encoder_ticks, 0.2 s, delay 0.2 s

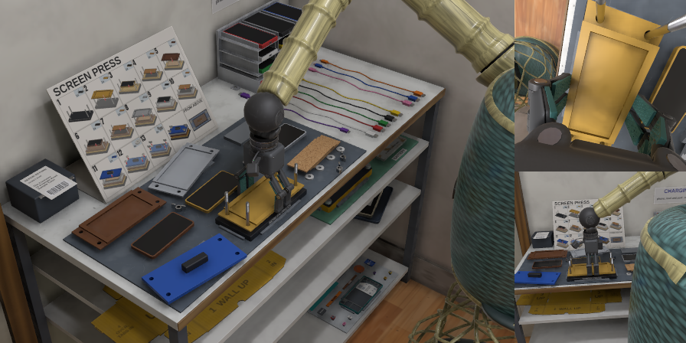R joints 124 12 56 110 -63 -58 3, 616 101 40, 0 -1 -100, 97 -24 0, 95. Torso joints 491. Base. Camera 80 1346 1107, 33 -74 -59, -91 -40 0
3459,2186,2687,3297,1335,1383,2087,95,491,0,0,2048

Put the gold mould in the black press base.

3453,2181,2679,3297,1328,1393,2090,85,491,0,0,2048
